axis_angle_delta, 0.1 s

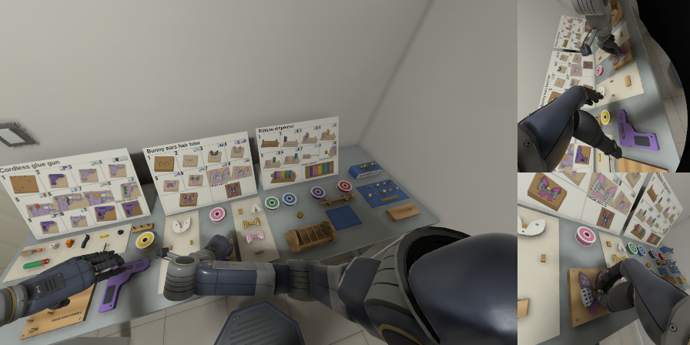R 343 59 54, 0 0 -100, 81 -59 0, 4, tips 14 37 124, 24 56 125, 5 56 125, -10 43 56, -22 42 51. L 310 353 179, 27 17 -95, -43 90 4, 96, tips 15 12 123, 21 -106 124, 4 -106 125, -13 -107 122, -28 -104 102. Base. Camera 109 -20 688, 66 -18 -73, -26 -96 0

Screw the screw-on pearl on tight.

right position: 0.0 0.0 -0.1; rotation: -0.05 -0.05 -1.00 1.5; gripper: 0.0; thumb: 0.1 0.0 0.0; index: 0.0 0.1 0.0; middle: 0.0 0.0 -0.1; ring: 0.0 -0.1 0.0; little: 0.0 0.0 0.0
left position: 0.0 0.0 0.0; thumb: 0.0 0.0 0.0
